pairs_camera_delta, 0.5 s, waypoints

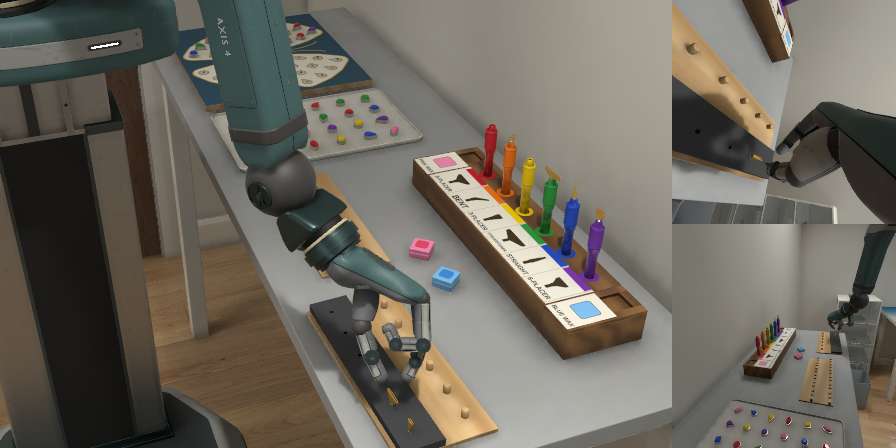R 63 157 1007, 4 100 0, 100 -4 -5, 6, tips 15 32 124, 15 62 125, 7 43 74. Base. Camera 747, -1 -84 -55

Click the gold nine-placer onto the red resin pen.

position x=+0 y=+26 z=+17 rotation rx=-0.2 ry=-0.1 rz=+0.1 grip=-1 thumb thumb_x=+0 thumb_y=-1 thumb_z=+0 index index_x=+0 index_y=+0 index_z=+0 middle middle_x=+0 middle_y=+0 middle_z=+0 | base forward=+0 left=+0 turn_left=+0.0
